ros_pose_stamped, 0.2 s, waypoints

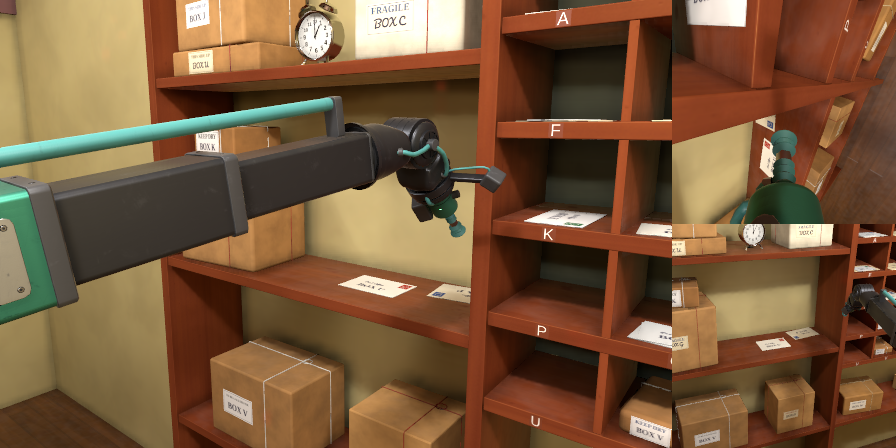R 783 560 1141, 53 43 -73, -21 -77 -60, 40. Camera 512 -252 1314, 9 98 -19, 100 -10 -1
pose: {position: {x: 0.7828, y: 0.5596, z: 1.1414}, orientation: {x: -0.913, y: 0.185, z: -0.232, w: 0.282}}
gripper: {position: 0.0400}

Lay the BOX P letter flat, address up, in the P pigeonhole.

pose: {position: {x: 0.7722, y: 0.6060, z: 1.1133}, orientation: {x: -0.906, y: 0.215, z: -0.215, w: 0.295}}
